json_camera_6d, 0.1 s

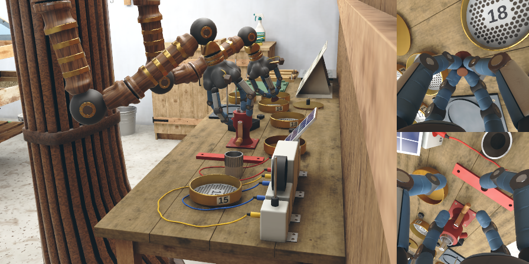R 122 -62 1456, 38 86 34, -76 8 64, 76, tips 0 -48 179, 48 0 179, 0 48 179, -47 0 179. L 326 -174 1988, 44 80 42, 14 40 -91, 11, tips 0 15 178, 15 0 178, 0 -15 179, -15 0 178. Camera 555, -4 -96 -29
{"right": {"position": [0.122, -0.062, 1.456], "rotation": [-0.527, 0.504, -0.684, -0.761, 0.079, 0.644], "gripper": 0.076, "thumb": [0.000, -0.048, 0.179], "index": [0.048, 0.000, 0.179], "middle": [0.000, 0.048, 0.179], "ring": [-0.047, 0.000, 0.179]}, "left": {"position": [0.326, -0.174, 1.988], "rotation": [0.889, -0.455, -0.061, 0.142, 0.398, -0.906], "gripper": 0.011, "thumb": [0.000, 0.015, 0.178], "index": [0.015, 0.000, 0.178], "middle": [0.000, -0.015, 0.179], "ring": [-0.015, 0.000, 0.178]}}

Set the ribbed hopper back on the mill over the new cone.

{"right": {"position": [0.116, -0.029, 1.423], "rotation": [-0.512, 0.411, -0.754, -0.817, 0.036, 0.575], "gripper": 0.076, "thumb": [0.000, -0.048, 0.179], "index": [0.048, 0.000, 0.179], "middle": [0.000, 0.047, 0.178], "ring": [-0.048, 0.000, 0.178]}, "left": {"position": [0.327, -0.174, 1.988], "rotation": [0.888, -0.455, -0.061, 0.142, 0.398, -0.906], "gripper": 0.001, "thumb": [0.001, -0.005, 0.165], "index": [-0.014, 0.003, 0.159], "middle": [0.001, 0.015, 0.159], "ring": [0.013, 0.000, 0.159]}}
